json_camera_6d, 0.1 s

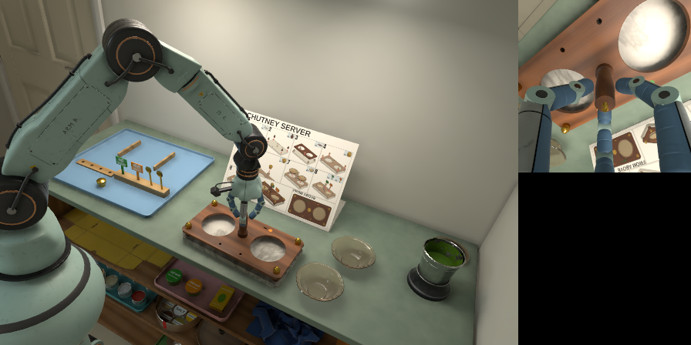R -44 128 1073, -8 82 57, 8 -56 82, 31, tips 0 -23 146, 20 12 147, -20 12 147. Base. Camera 831, 7 -82 -56
{"arm": {"position": [-0.044, 0.128, 1.073], "rotation": [-0.994, -0.109, 0.017, 0.076, -0.561, 0.824], "gripper": 0.031, "thumb": [0.000, -0.023, 0.146], "index": [0.020, 0.012, 0.147], "middle": [-0.020, 0.012, 0.147]}, "base": [0.000, 0.000, 0.000]}

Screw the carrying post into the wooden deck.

{"arm": {"position": [-0.044, 0.128, 1.073], "rotation": [-0.920, 0.156, -0.360, -0.384, -0.548, 0.743], "gripper": 0.031, "thumb": [0.000, -0.022, 0.146], "index": [0.020, 0.011, 0.147], "middle": [-0.021, 0.012, 0.147]}, "base": [0.000, 0.000, 0.000]}
